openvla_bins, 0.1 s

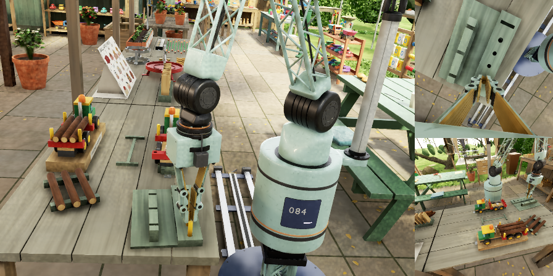R -50 203 1039, -7 92 39, 91 -10 40, 10. Base. Camera 667, 7 -91 -40

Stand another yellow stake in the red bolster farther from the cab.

128 125 127 128 128 128 0 128 128 128
